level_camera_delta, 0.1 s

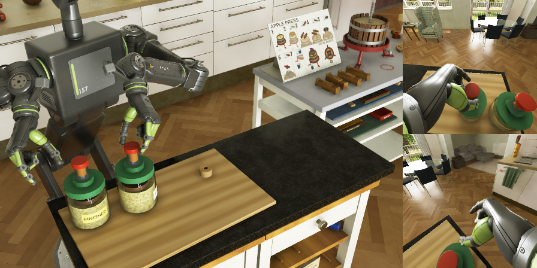R -385 655 834, 56 77 -31, -49 0 -87, 46, tips 15 5 124, 15 88 125, 7 43 74, -10 40 66, -22 39 60. L -193 673 961, -35 81 -48, -81 0 59, 34, tips 15 -13 124, 15 -81 126, 6 -44 74, -10 -41 66, -21 -39 58. Base. Camera 888, -1 56 83, 100 2 0

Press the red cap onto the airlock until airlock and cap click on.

R500500500500500500499t500500500m500500500r500500500l500500500 L496490503500500500501t500500500i500500500m500500500r500500500l500500501 B500500500
